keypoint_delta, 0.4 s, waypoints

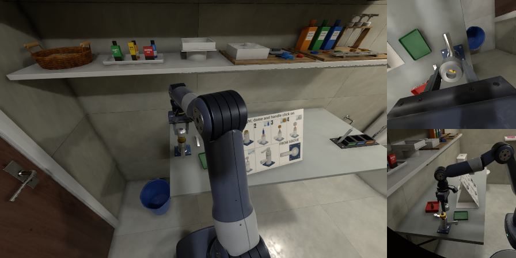R -63 484 546, 0 100 -1, -99 0 -13, 49. Base. Head -12 40. Camera 667, 0 65 76, 100 0 0

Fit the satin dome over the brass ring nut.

R495500526490501499509501502 B500500500 E499500
